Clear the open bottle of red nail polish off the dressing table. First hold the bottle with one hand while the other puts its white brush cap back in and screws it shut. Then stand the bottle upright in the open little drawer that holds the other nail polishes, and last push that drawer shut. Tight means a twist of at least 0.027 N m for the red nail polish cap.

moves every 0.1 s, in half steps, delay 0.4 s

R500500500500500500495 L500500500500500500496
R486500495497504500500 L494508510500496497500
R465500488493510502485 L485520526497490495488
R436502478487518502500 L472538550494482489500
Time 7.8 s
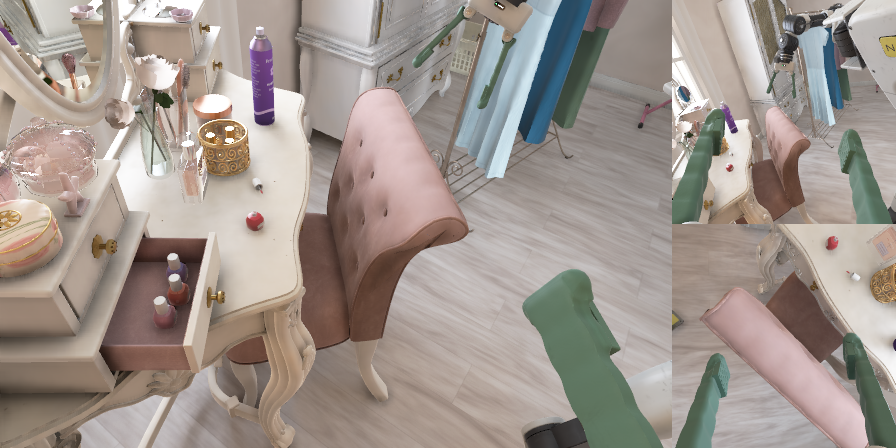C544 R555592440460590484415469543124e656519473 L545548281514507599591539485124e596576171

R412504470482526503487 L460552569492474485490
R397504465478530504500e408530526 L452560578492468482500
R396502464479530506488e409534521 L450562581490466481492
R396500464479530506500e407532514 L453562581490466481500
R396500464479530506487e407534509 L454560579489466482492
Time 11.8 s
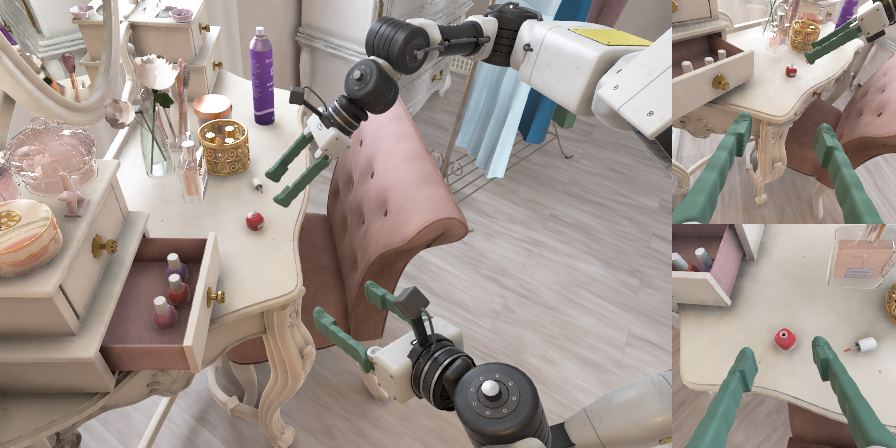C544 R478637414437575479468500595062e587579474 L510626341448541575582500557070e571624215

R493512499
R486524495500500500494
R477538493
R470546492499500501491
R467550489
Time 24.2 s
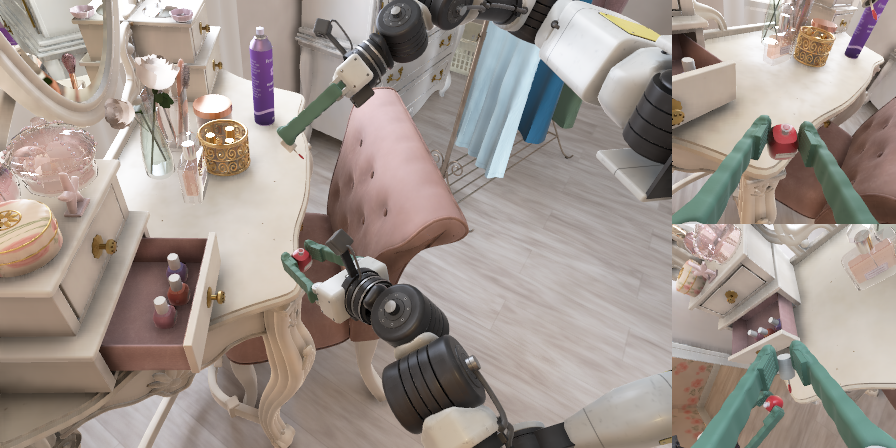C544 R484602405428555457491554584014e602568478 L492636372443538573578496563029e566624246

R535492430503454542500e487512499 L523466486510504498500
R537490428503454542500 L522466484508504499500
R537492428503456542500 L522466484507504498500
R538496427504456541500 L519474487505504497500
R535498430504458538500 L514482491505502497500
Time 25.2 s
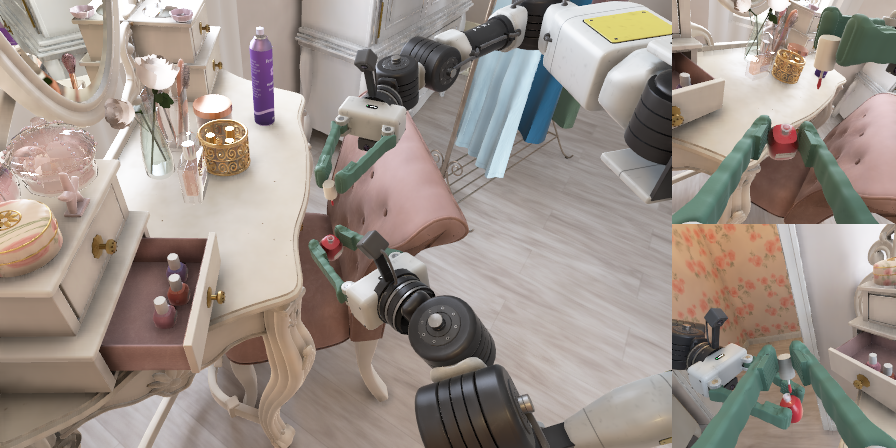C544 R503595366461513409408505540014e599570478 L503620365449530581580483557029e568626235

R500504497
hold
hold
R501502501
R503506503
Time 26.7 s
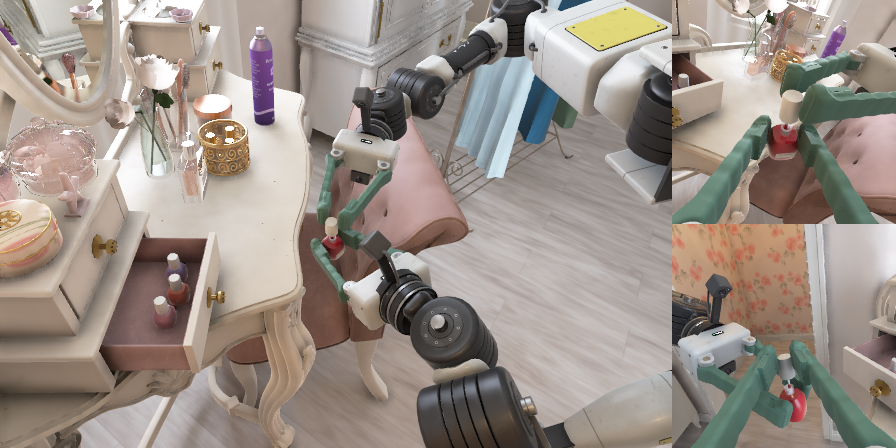C544 R504605360467511406406500533014e592573476 L504619365449529581581484556029e568626235

R501508501
R500506500501500501500
R500506500
hold
hold
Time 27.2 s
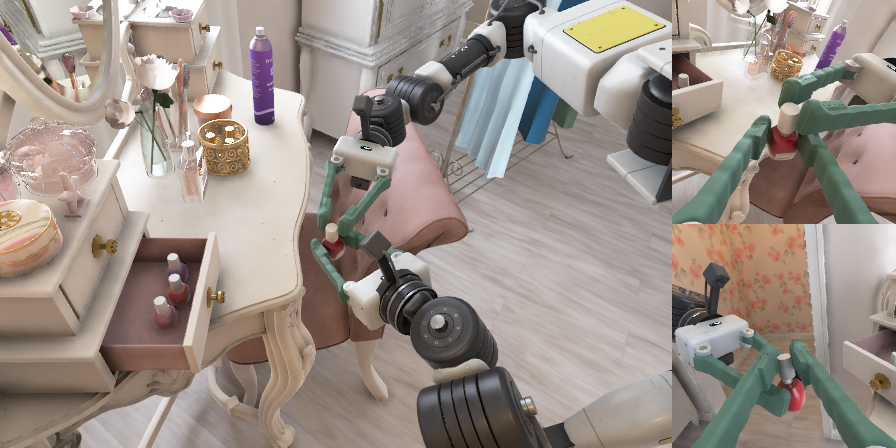C544 R504608361467511406406500533014e591574476 L504619365449529581581484556029e568626235

R500500500
R500498500
R501498499
hold
R500500497
R501500496
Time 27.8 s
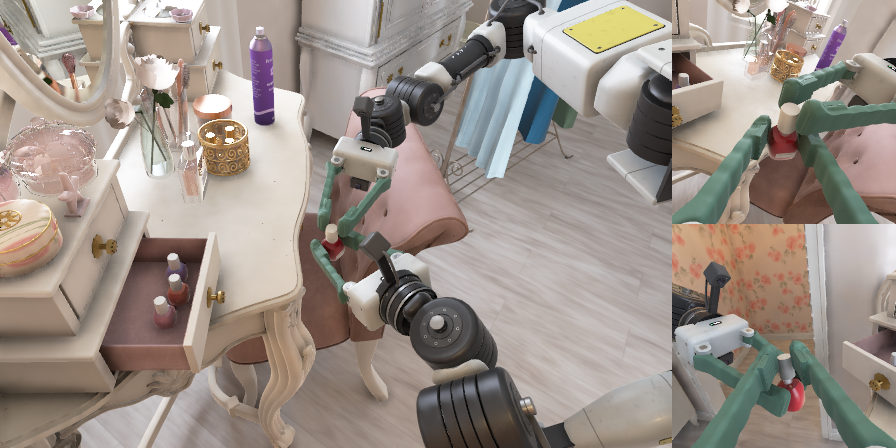C544 R504609361467511406406499533014e591574475 L504619365449529581581484557029e568626235

hold
R501500499
R500502500
R499504501
R499504501
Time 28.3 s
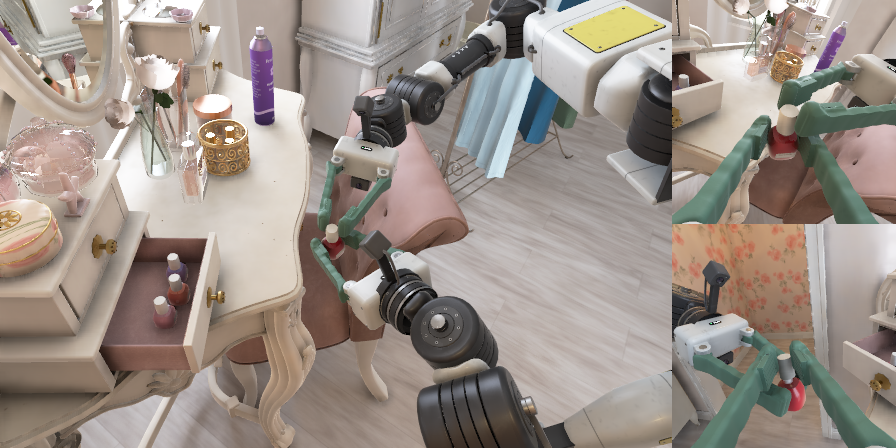C544 R504608360467511406406500533014e591573475 L504619365449529581581484557029e568626235

R499504501
hold
hold
L500500500
hold
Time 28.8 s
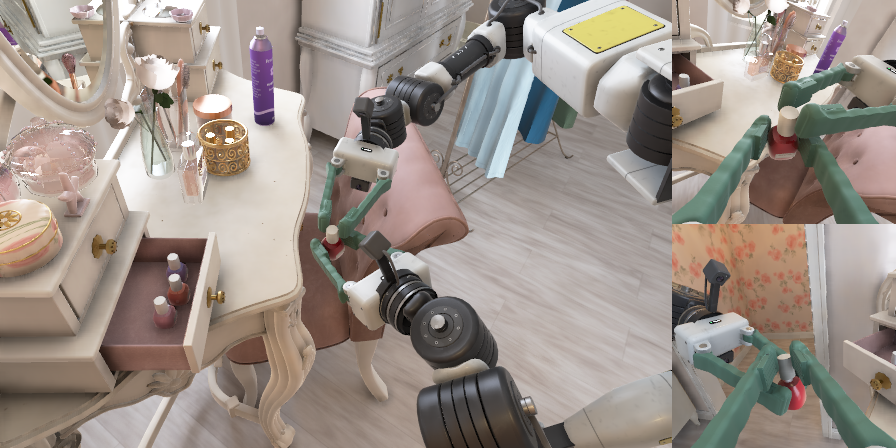C544 R504609361467511406406500533014e591574475 L504619365449529581581484557030e568626235

R500500500500500500512
hold
hold
hold
hold
R500498500510500495500 L500500497493500502500
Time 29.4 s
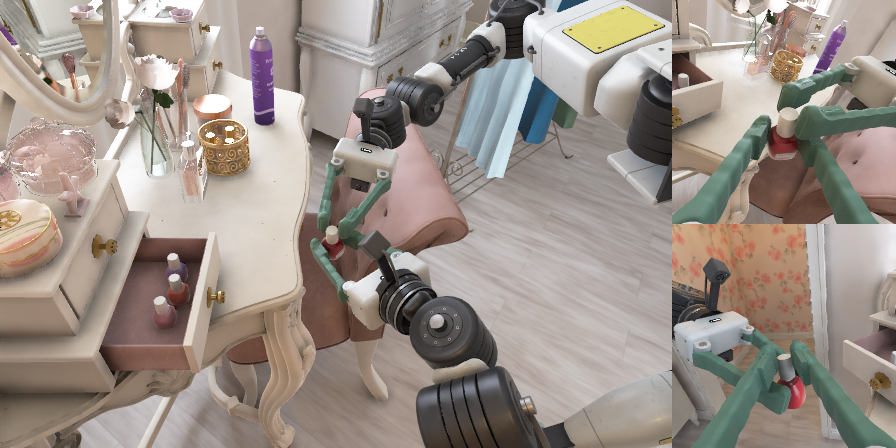C544 R504609361467511406406499533019e591574475 L504619365449529581581484556029e568626235

R499498499521500492500 L497502495485500505500
R500496497533500489500 L497502492476500509500
R500498497543500485500 L496502489469500510500
R499498499550500483500 L496500489465500512500
R499502499551500484500 L495500488464500511500
R499504501553500483500e419470465 L493502486464498511500
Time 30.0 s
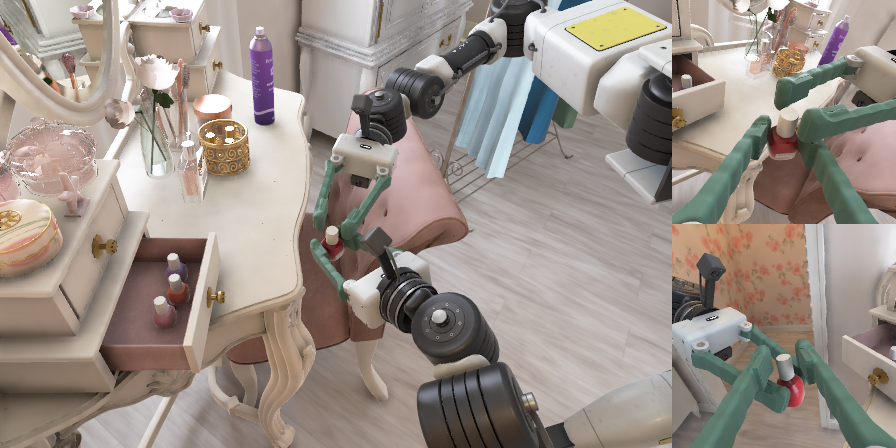C544 R504609361468519407406500533026e591573476 L503619364449532580581488557029e567624235

R499506501553498483500 L495500488464498511500
R499506501556486491500 L496498486464500511500
R500508500558468501500e390440425 L496496486464500511500
R499506499554448518500e412440430 L496498489469500510500
R499506499546432535500 L497498495478500507500
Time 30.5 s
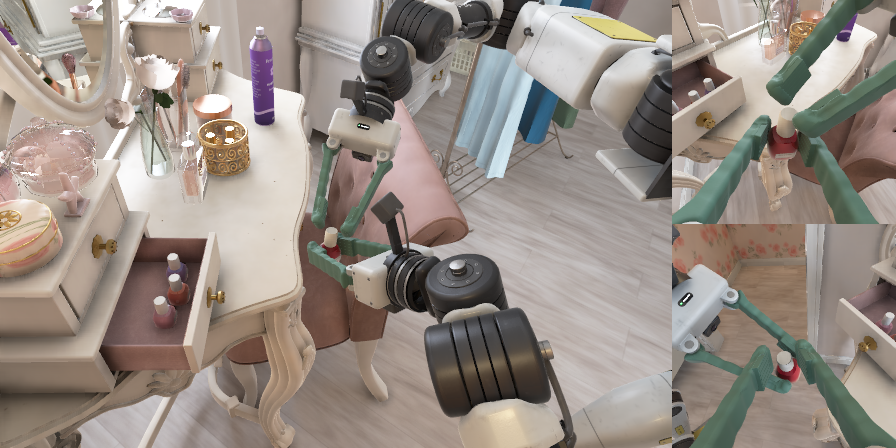C544 R504609360473559424406499533026e580568471 L502620361444549567581514557029e559610238

R500506500534424543500 L500498497489500504500e498486520
R501504501523420544500
R500500500517418541500 L500500500
R500500500515418540500
R500500500511432533500e506492502
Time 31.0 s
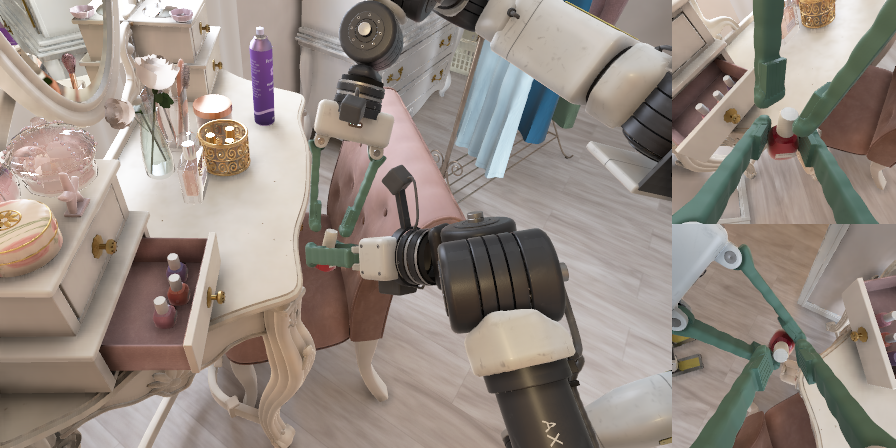C544 R503610360485587453402480495026e557555455 L501619358439560552578537549029e554597247

R500500500509450524500
R500500500504472514500
hold
hold
hold
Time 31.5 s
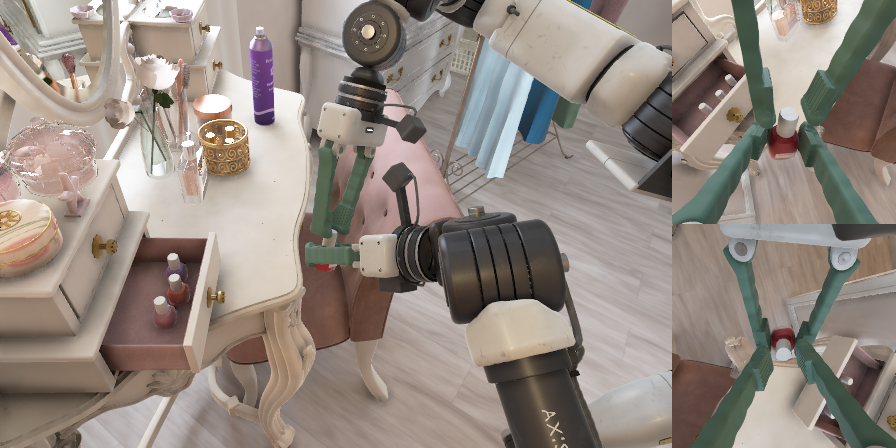C544 R504611360484588456443455431026e556553454 L501619358438560551578539549029e554597248

R503500497500500500497
R505500494500500500489
hold
hold
R500500500
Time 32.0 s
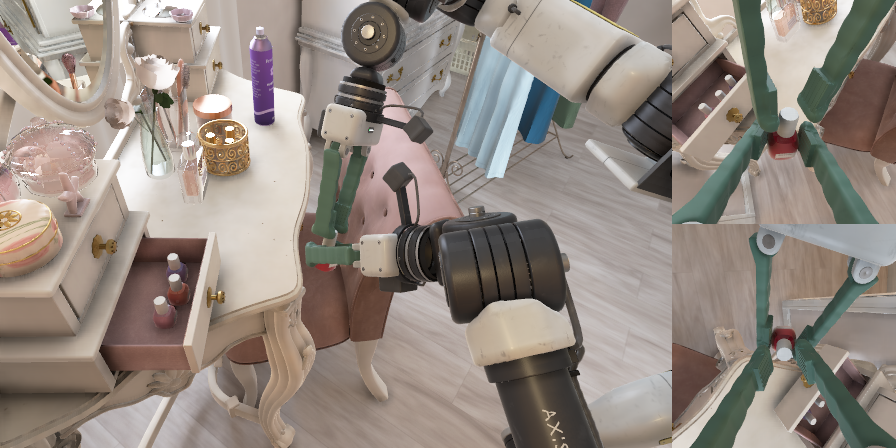C544 R504611360484588455455453424026e556553454 L501619358438560551578539549029e554597248

R500500500500506497500
R500502500495536482500
R500502497488568465500
R500502497486584458500
R499502499486588456500
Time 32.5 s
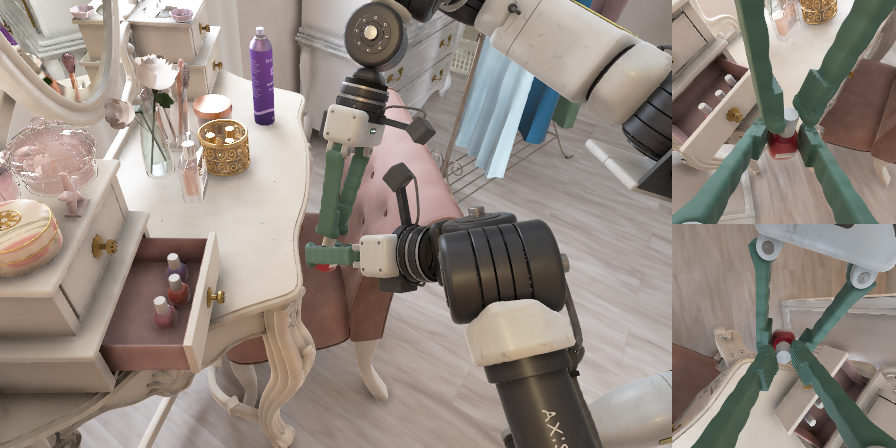C544 R504611360484588455455453424015e556553454 L501619358438560551578539549029e554597248

R501502499484588454500e497502497
R501504499483588456500
R500502497485588457500
R499504499485588457500e499504499
R500504497485588457500
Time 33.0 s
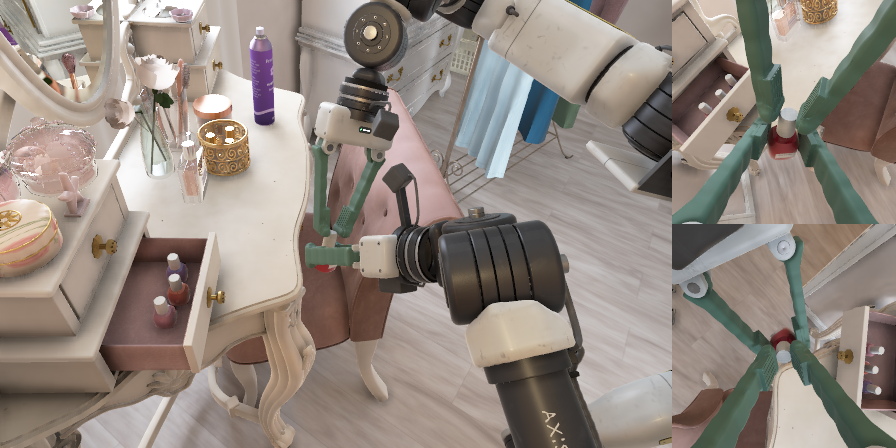C544 R504611360484589457407472475015e555554453 L501619358438560551578539549029e554597248

R500502497485588457500
R500502497483586456500
R500504497483586456500e500504497
R500504497486588456500
R500502497486588456500
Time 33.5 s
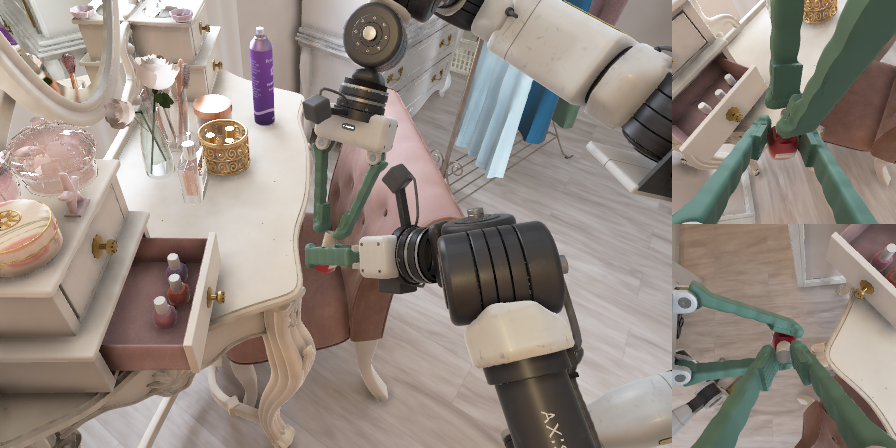C544 R504611360484589456416512554015e555555453 L501620358438560551578539549029e554598248

R500504497486588456500
R500504497483588456500e501504501
R500504497483588456500
R500502497485588457500
R500504497486588456500
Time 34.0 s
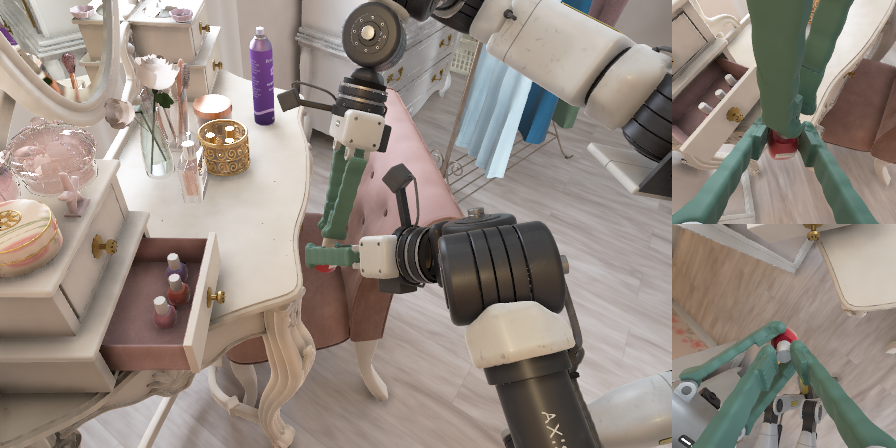C544 R504611360485589456490543590015e554556453 L501619357438560551578539549029e554598248

R498504496484588454500e497502500
R500504497484588454500
R500502497485586457500
R500502497485586457500
R500504497484588454500
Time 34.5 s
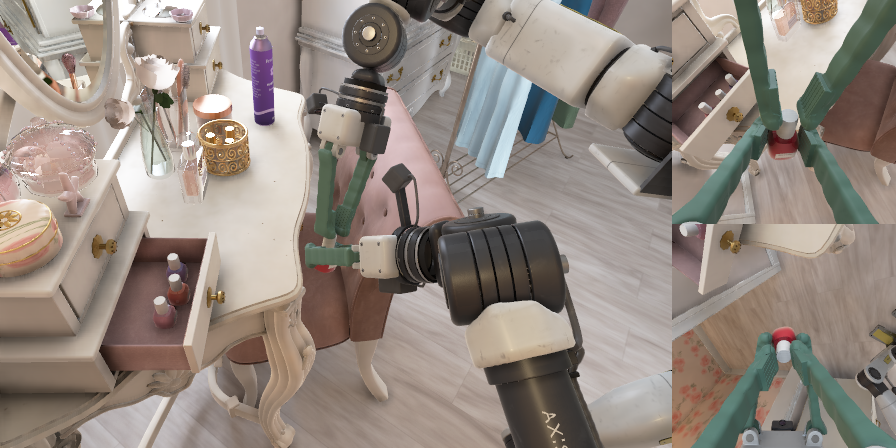C544 R504611359485588456572541556015e554558453 L501619357438560551578538549029e554597248

R499504499484588454500e499502499
R499504499486588456500
R500502497485588457500 L501496501500500500500
R500502497483588456500
R500504497483588456500e500504500
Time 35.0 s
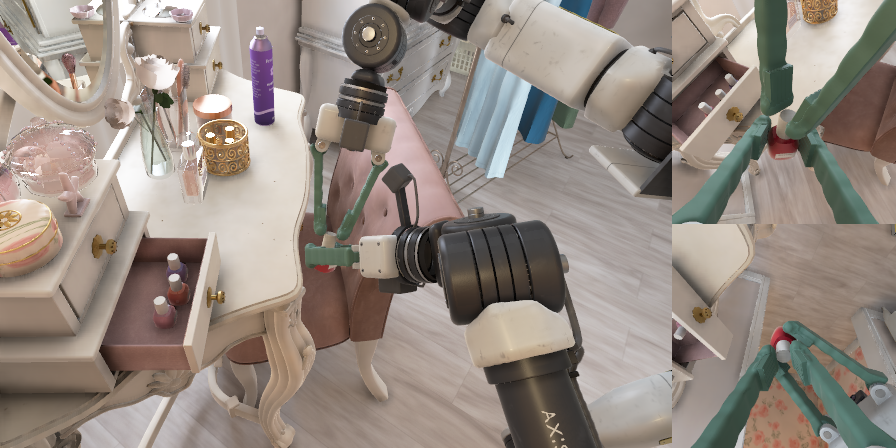C544 R504611359485588455598506479015e553559453 L501620357438560551578538549029e554598248

R499504499486588456500 L500496503
R500504497486586456500
R501506496488568465511
R503506497492534482500
hold
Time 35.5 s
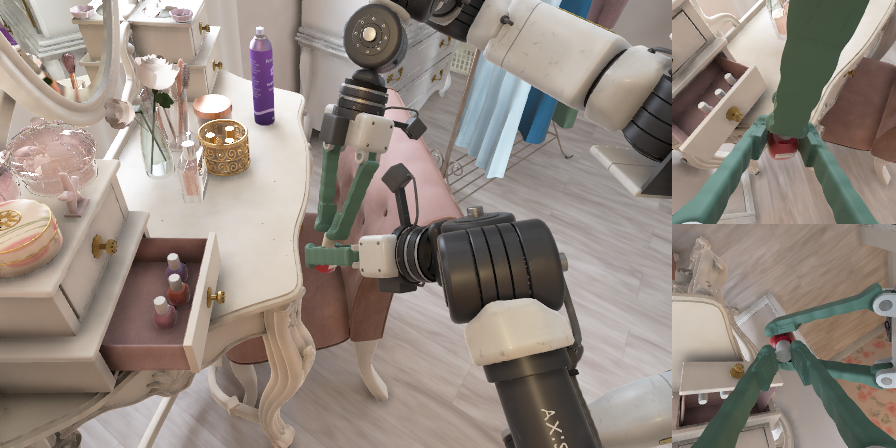C544 R504611359484588455547467418015e553560453 L501619358439561550578539549029e554597248

hold
R499500499500500500500
hold
hold
hold
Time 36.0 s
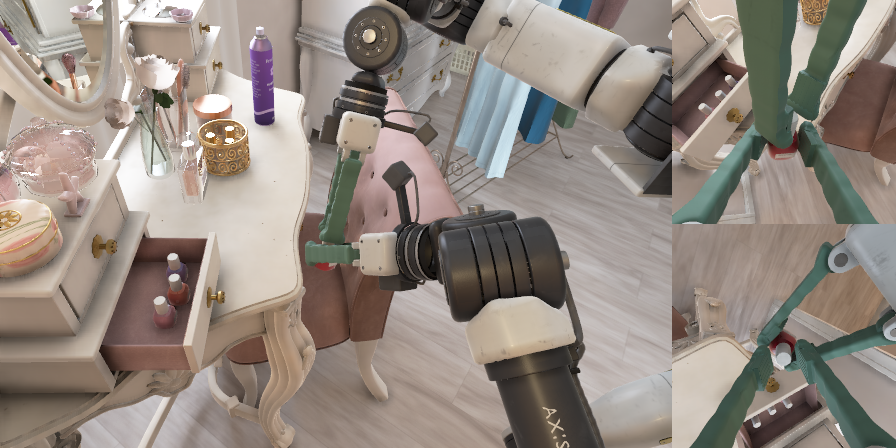C544 R504612359484588455505456411026e553561453 L501619358438560551578538549029e554597248

R501498501504480511500e509482505
R500500500507456522500e513466506 Le499502504
R500500500512436532500e517452507
R501502501514422539500e517458505
R499494501514416542500e513466503
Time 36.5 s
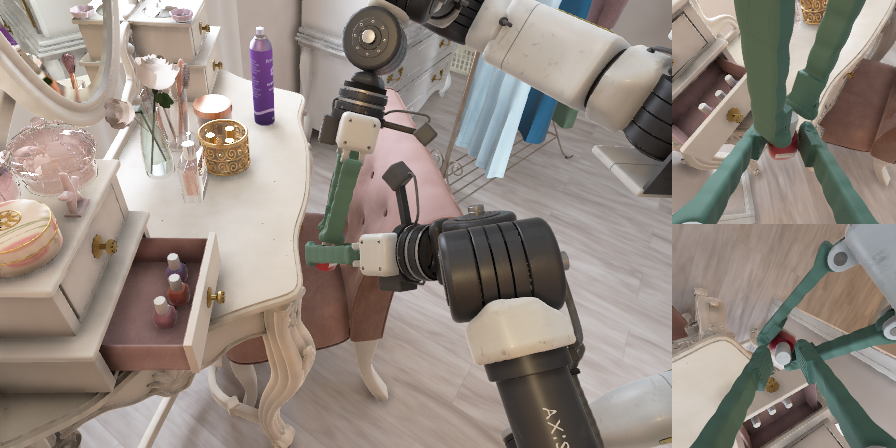C544 R504612359484588455507456410026e553561452 L501619358439560551578538549029e554597248

R501500501515414543500
R501500501515414543500
R500500500515414543500
R499500501515414543500e503494503
R500500500515414543500
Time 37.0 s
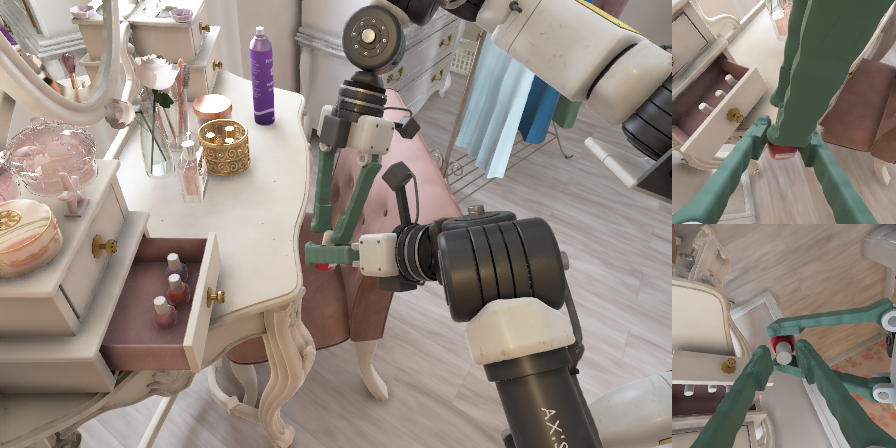C544 R504611359485588455572479434026e556551454 L501619358438560551578538549029e554597248

R500500500515414543500
R500500500525412544500e491478486 L501500501504500498500
R499500501537412546500 L502502504511500496500
R499498499548414548500 L502500504518500495500
R500500500557416550500e470444444 L502500504522500493500
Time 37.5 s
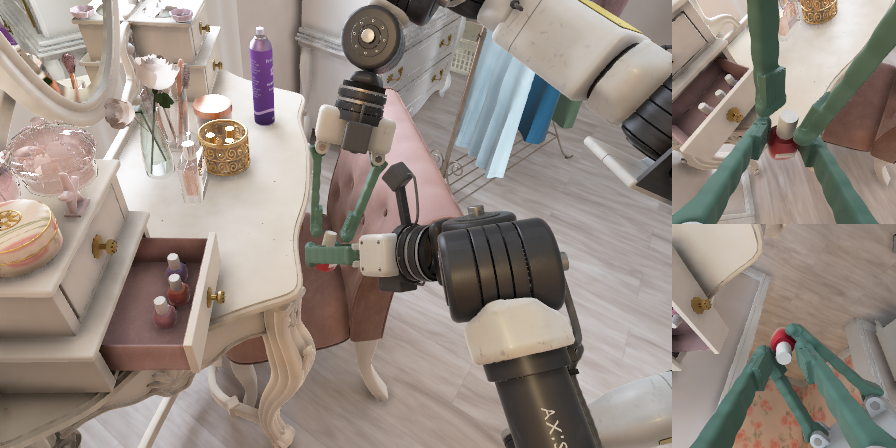C544 R504611359485588456598520507026e557550454 L501619358438560551578538549029e554597248

R499500501557418553500 L503500505526500491500
R499498501553418555500 L505500507531500490500
R499498501543418551500e501484493 L503500508531500490500
R500500500534416543500 L502500510528500493500
R500500500523420534500 L502500507524500494500
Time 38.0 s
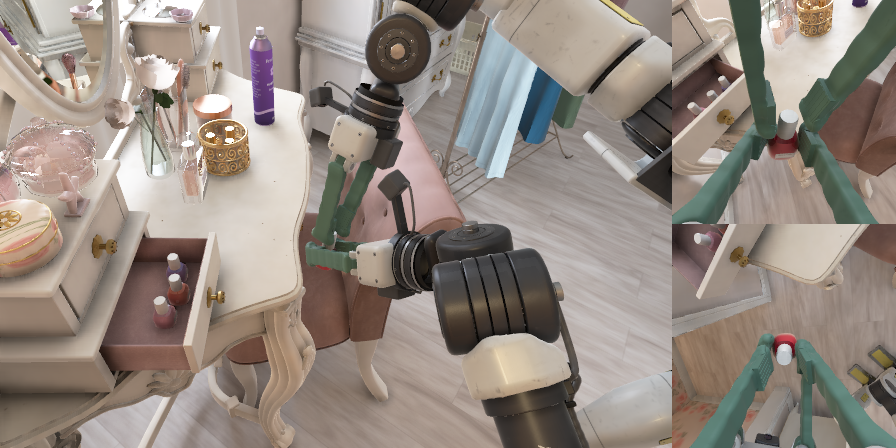C544 R504611360473594478546533582026e551540445 L502619359441556558580528554029e555602245

R500500500511428523500 L502500504518500495500
R500500500507434517500 L502498504515500495500
R500500500505436512500 L502498504511500496500
R500500500502438507500 L500500503507500498500
R500500500499448504488 L500500500504500498500
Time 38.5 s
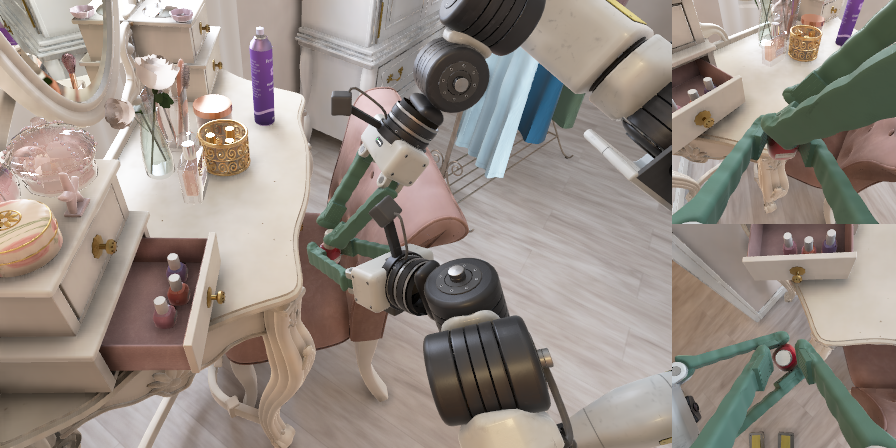C544 R504611359451584477467507594026e553539446 L502619361445545571581507558029e560614237

R500498500499470501500 L500502500
hold
hold
hold
hold
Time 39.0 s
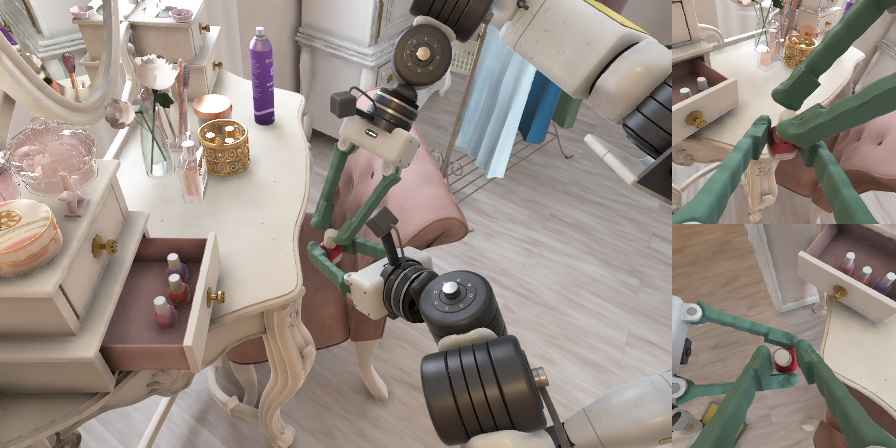C544 R503611360462581455424500565026e563551460 L502619361446541574581500559029e563618236

R499500501499500501496 L500500500501496501500
L499500499501484501500
L499500499500472500500
L498500496500468500500
L498500496500472500522
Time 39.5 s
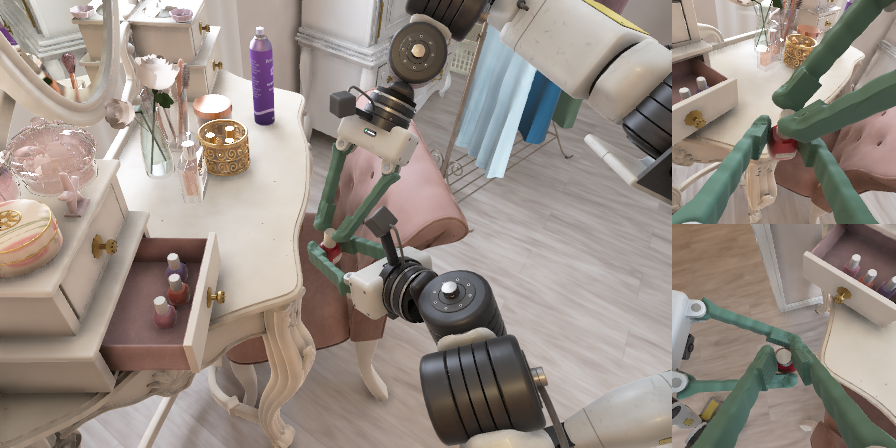C544 R504611359463581455423500563016e564552460 L502619362446541574581500559029e563618236

L498500496500484500500
hold
L500500500
hold
hold
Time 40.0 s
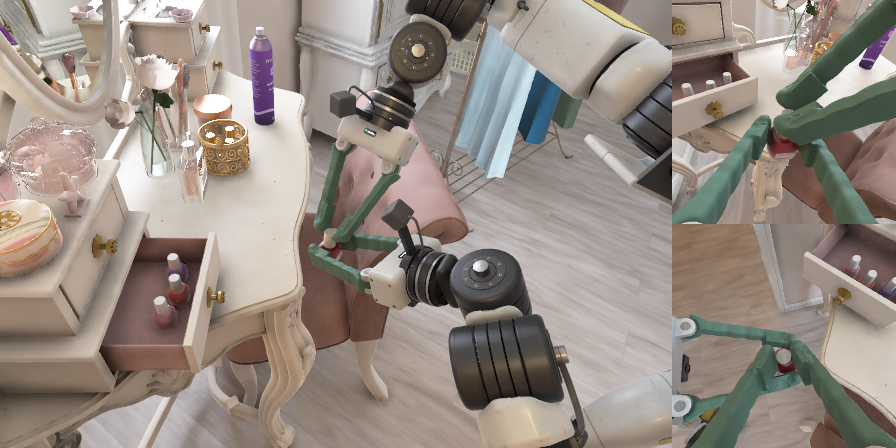C544 R504611359463581454422500563016e564552460 L502619361431541559565501576029e564620241

hold
hold
L513492488500500500503
R497500497500502500500 L528484474500500500509
R483500493501508499500 L540480455e519530485
R461500487501514499500 L539482438500500500508e526540480
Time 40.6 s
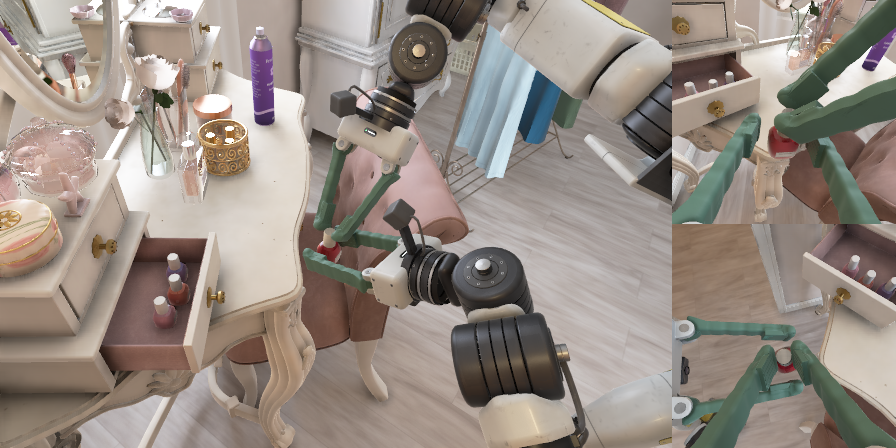C544 R504611360463581454423500563016e564552461 L502619361431541559565500576052e564620241

R435500477500524500500 L521496422e526536462
R416500471501532501500 L500510415499502499503e523524443
R407502469501534501500 L489520410
R407502469501534501500e440474426 L486522413499502499500
R409504470500536503500e444478424 L489520431499502499500
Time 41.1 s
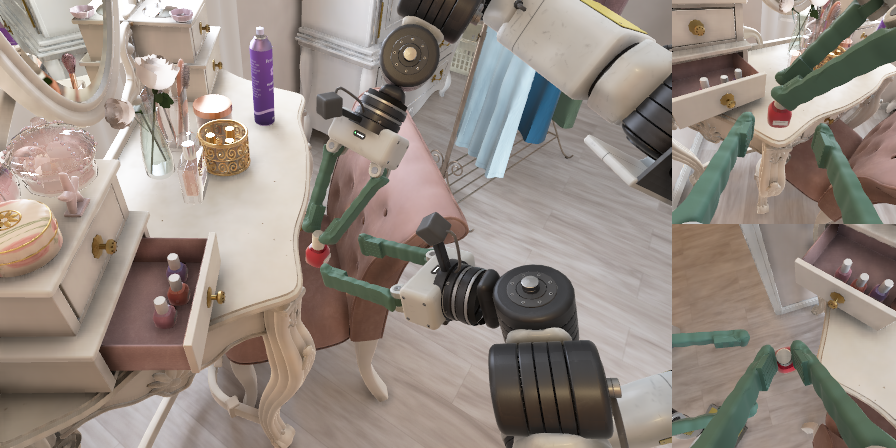C544 R498611358460581457428501569016e561551458 L510615350430540559565500576065e567625238

R409504470500536503500e445482417 L490514451499502499500
R409508470499534501500e446488410 L493508475
R409512470499534501500 L497504492499500499503
R409510470500536503500
R410510472501536501500
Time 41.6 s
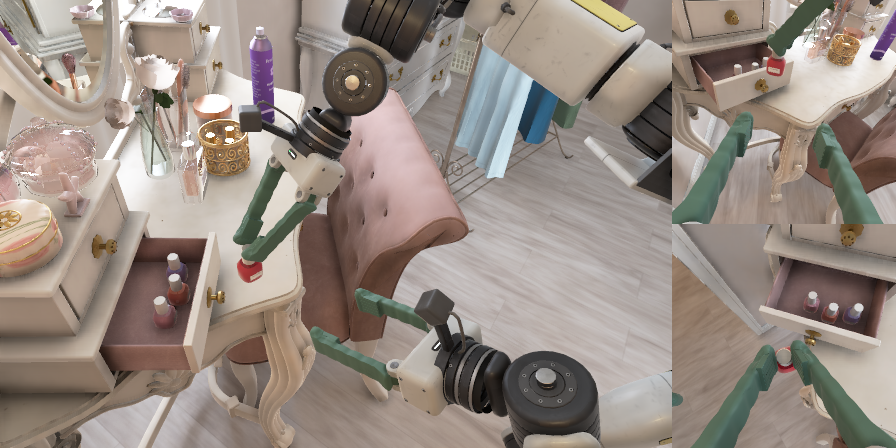C544 R474612350449582472452500588016e545545439 L507619329432542560566501575068e573630220

R413512471501534501500
R420520472500530503500
R439534481500520503500
R460544491500510503500
R477540499 L501500501
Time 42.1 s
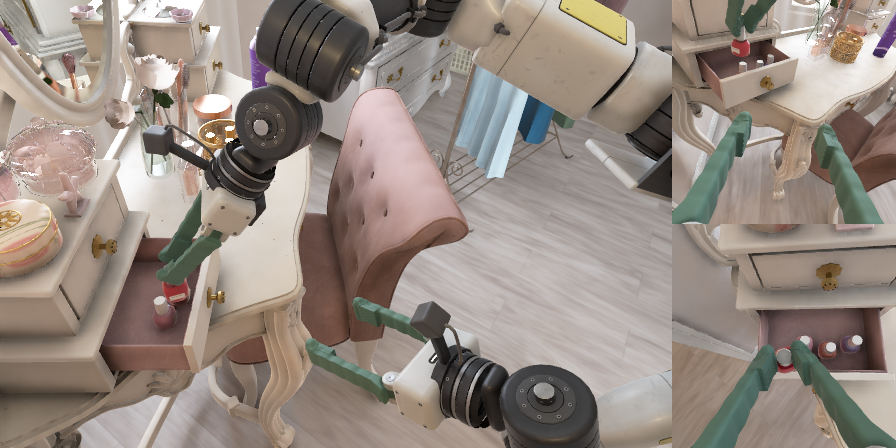C544 R449615342444582489482500598016e532543414 L507620327432542560567501575071e574630217

R489530501
R494514500e499504499
Re501494499
R501500499
hold
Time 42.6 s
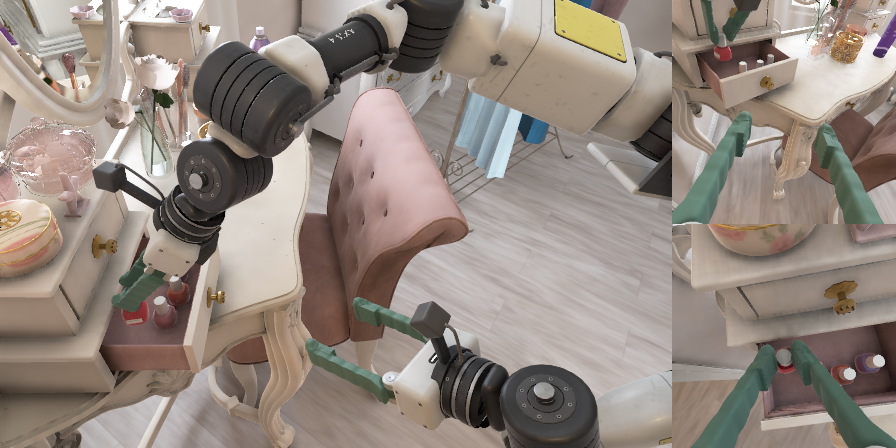C544 R437624338442581497495500600016e526549398 L507620327432542560567501575071e574630217

R500500500
hold
R500508500
R500520500
R500534500
R499544499
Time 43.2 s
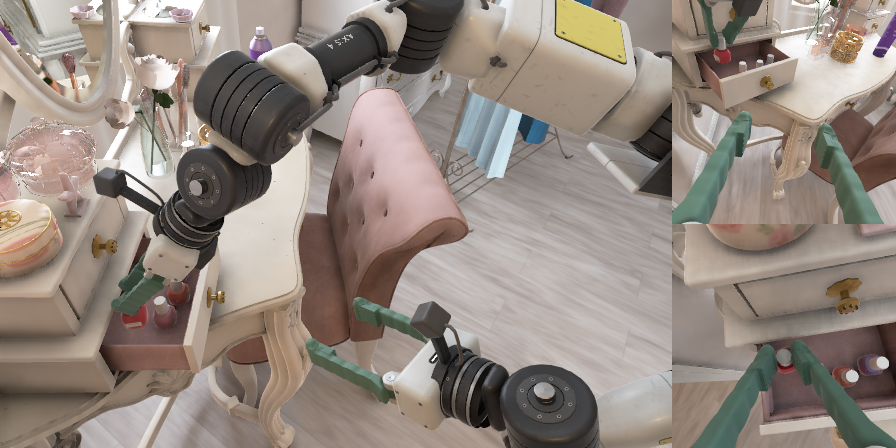C544 R437625338442581497494500600016e526549397 L507620327432542560567501575071e574630217

R499548499
R500548500
R500538500
R500524500
R500514500
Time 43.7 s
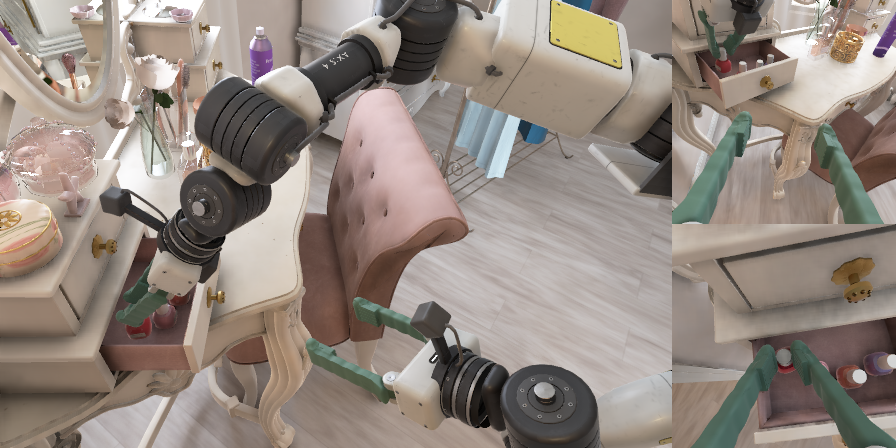C544 R436633338442581497494500600016e525553397 L507620327432542560567501575071e574630217

R500508500
hold
R500504500500500500510
R500504500500500500507
hold
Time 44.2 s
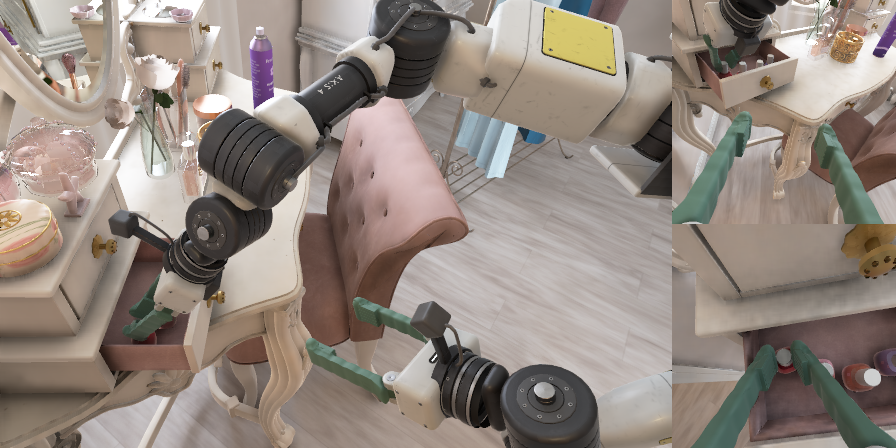C544 R436641338441581497494500600016e524558397 L507620327432542560567501575071e574630217

hold
R500500500
hold
hold
hold
hold
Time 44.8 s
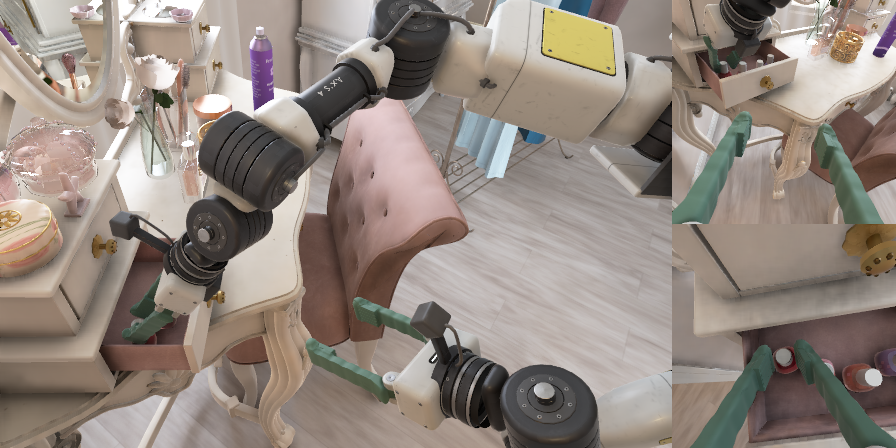C544 R436641338441581497494500600023e524559397 L507620327432542560567501575071e574630217

R504488501
R510474501500500500505
R527458505
R549450511500500500515
R569446518
R582452525500502500514e520464553
R586478539500502506500e524474564
R582506549501500514508
